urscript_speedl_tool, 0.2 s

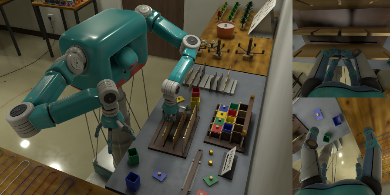R -161 756 715, -1 100 0, -99 -1 14, 126, tips 0 -73 123, 72 0 123, 0 72 123, -72 0 123. L 73 954 1008, 0 100 8, 39 7 -92, 3, tips 0 8 121, 9 0 122, 0 -9 122, -9 0 122. Base. Camera 1045, -3 62 78, 100 5 0

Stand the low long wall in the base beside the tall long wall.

speedl(in_tool([0.000, 0.000, 0.000, 0.00, 0.00, 0.00]), a=5) # right
rq_move(0) # right
set_thumb([0.000, 0.000, 0.000]) # right
set_index([0.000, 0.000, 0.000]) # right
set_middle([0.000, 0.000, 0.000]) # right
set_ring([0.000, 0.000, 0.000]) # right
speedl(in_tool([-0.002, 0.002, 0.028, 0.04, -0.03, 0.00]), a=5) # left
rq_move(255) # left
set_thumb([0.000, 0.000, 0.000]) # left
set_index([0.000, 0.000, 0.000]) # left
set_middle([0.000, 0.000, 0.000]) # left
set_ring([0.000, 0.000, 0.000]) # left
set_base([0.001, 0.000, 0.00])
